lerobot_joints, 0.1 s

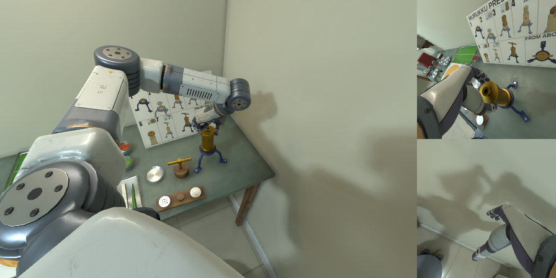R joints 10 138 49 138 -54 85 -84, 290 -200 515, 0 0 -100, 87 -50 0, 96, tips 15 -12 123, 21 106 124, 4 106 125, -13 107 122, -28 104 102. L joints 93 51 -108 100 75 -108 156, 497 364 197, 0 0 -100, 31 -95 0, 56, tips 15 -10 124, 24 -81 126, 7 -81 125, -10 -40 66, -22 -39 60. Torso joints 774. Base. Head 39 47. Camera 112 50 685, 53 42 -74, 62 -78 0
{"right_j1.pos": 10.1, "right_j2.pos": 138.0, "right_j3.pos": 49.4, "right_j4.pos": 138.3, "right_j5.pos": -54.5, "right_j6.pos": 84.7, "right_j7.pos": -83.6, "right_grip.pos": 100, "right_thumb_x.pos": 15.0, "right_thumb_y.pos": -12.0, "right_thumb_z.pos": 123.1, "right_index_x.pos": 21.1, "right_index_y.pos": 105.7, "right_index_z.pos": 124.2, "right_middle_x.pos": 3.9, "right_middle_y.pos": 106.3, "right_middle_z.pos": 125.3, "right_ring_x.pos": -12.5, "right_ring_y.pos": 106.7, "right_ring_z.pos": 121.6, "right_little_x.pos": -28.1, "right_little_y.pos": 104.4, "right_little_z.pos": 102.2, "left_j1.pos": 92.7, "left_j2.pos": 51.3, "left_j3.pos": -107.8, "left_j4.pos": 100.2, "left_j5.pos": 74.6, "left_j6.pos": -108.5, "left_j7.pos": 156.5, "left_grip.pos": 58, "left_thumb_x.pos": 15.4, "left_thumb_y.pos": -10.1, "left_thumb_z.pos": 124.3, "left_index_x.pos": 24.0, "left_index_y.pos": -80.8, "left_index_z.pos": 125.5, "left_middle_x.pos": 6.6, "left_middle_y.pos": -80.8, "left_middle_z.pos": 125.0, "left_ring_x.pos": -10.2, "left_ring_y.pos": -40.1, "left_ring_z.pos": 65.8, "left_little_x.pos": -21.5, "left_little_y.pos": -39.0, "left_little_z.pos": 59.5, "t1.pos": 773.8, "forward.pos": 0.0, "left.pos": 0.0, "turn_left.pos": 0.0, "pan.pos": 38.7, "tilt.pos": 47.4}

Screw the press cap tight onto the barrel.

{"right_j1.pos": 10.3, "right_j2.pos": 138.2, "right_j3.pos": 49.7, "right_j4.pos": 138.0, "right_j5.pos": -54.2, "right_j6.pos": 84.9, "right_j7.pos": -83.7, "right_grip.pos": 100, "right_thumb_x.pos": 14.9, "right_thumb_y.pos": -12.0, "right_thumb_z.pos": 123.1, "right_index_x.pos": 21.1, "right_index_y.pos": 105.6, "right_index_z.pos": 124.3, "right_middle_x.pos": 3.9, "right_middle_y.pos": 106.3, "right_middle_z.pos": 125.3, "right_ring_x.pos": -12.6, "right_ring_y.pos": 106.7, "right_ring_z.pos": 121.6, "right_little_x.pos": -28.1, "right_little_y.pos": 104.3, "right_little_z.pos": 102.2, "left_j1.pos": 94.8, "left_j2.pos": 54.6, "left_j3.pos": -110.4, "left_j4.pos": 107.4, "left_j5.pos": 66.3, "left_j6.pos": -103.8, "left_j7.pos": 144.3, "left_grip.pos": 40, "left_thumb_x.pos": 16.4, "left_thumb_y.pos": -33.1, "left_thumb_z.pos": 121.3, "left_index_x.pos": 23.0, "left_index_y.pos": -70.8, "left_index_z.pos": 124.5, "left_middle_x.pos": 5.6, "left_middle_y.pos": -71.8, "left_middle_z.pos": 123.0, "left_ring_x.pos": -10.2, "left_ring_y.pos": -40.1, "left_ring_z.pos": 63.0, "left_little_x.pos": -20.5, "left_little_y.pos": -39.0, "left_little_z.pos": 56.7, "t1.pos": 772.6, "forward.pos": -0.1, "left.pos": 0.0, "turn_left.pos": 0.0, "pan.pos": 38.6, "tilt.pos": 47.4}
